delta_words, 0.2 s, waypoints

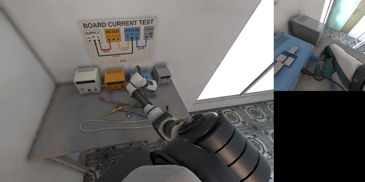R 96 658 606, -6 94 34, 98 0 18, 15, tips 18 24 107, 18 66 108, 6 44 73, -10 39 64, -21 39 58. Base. Head -40 49. Camera 685, 0 75 66, 100 0 0

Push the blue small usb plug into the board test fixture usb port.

R right 0 close 4t500504500i500500500m500500500r500501502l500500501
